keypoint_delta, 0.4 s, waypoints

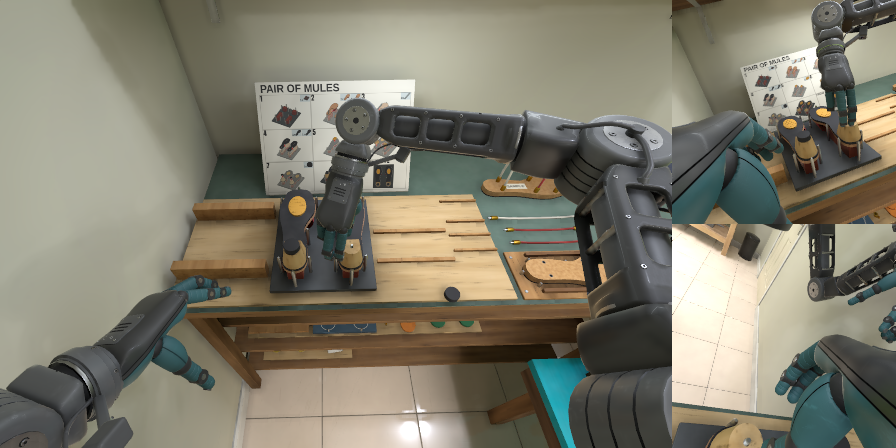R 12 481 353, -1 100 -1, -38 -2 -92, 45, tips 15 17 125, 24 77 126, 6 77 125, -10 40 66. L -166 415 151, 37 91 18, 2 18 -98, 96, tips 15 12 123, 21 -106 124, 4 -106 125, -13 -107 122. Head -46 50. Camera 1522, 0 77 64, 100 0 0

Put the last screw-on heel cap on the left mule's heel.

R644549478509498504499500499t500500500i500500500m500500500r500500500 L500500500500500500500500500 E501500
